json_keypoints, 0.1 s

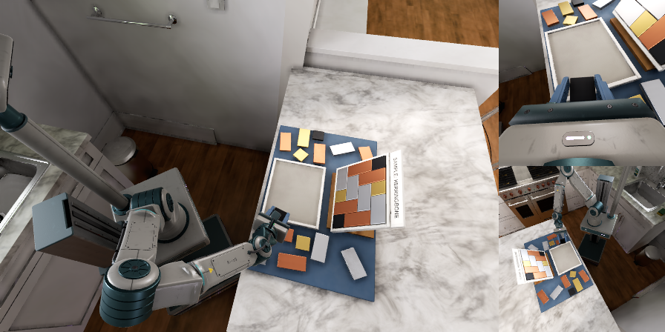R 444 -184 85, 66 46 -60, 57 -82 0, 48. Base. Camera 242 -425 988, 19 45 -87, 89 -46 -4
{"arm": {"points": [365.3, -239.5, 157.2, 424.5, -156.5, 85.3, 463.6, -212.3, 85.4]}, "base": [0.0, 0.0, 0.000]}

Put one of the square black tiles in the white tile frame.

{"arm": {"points": [370.9, -222.1, 150.1, 419.5, -134.4, 78.3, 459.6, -175.1, 78.3]}, "base": [0.1, 0.0, 0.000]}
